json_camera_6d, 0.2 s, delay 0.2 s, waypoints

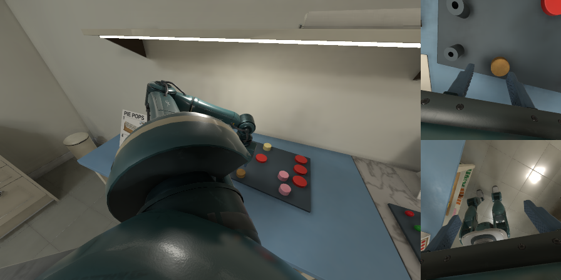R 321 217 -3, 0 78 63, 25 61 -75, 110. L 129 99 645, 1 74 67, 89 30 -34, 57. Base. Head 75 39. Camera 571, 0 -78 -62
{"right": {"position": [0.321, 0.217, -0.003], "rotation": [0.968, -0.157, 0.196, 0.251, 0.606, -0.755], "gripper": 0.110}, "left": {"position": [0.129, 0.099, 0.645], "rotation": [0.454, -0.599, 0.660, 0.891, 0.299, -0.342], "gripper": 0.057}, "base": [0.000, 0.000, 0.000], "head": [1.316, 0.674]}

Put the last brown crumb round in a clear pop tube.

{"right": {"position": [0.321, 0.217, -0.003], "rotation": [0.968, -0.157, 0.196, 0.251, 0.606, -0.755], "gripper": 0.110}, "left": {"position": [0.144, 0.121, 0.645], "rotation": [0.492, -0.588, 0.642, 0.870, 0.320, -0.374], "gripper": 0.057}, "base": [0.000, 0.000, 0.000], "head": [1.314, 0.674]}
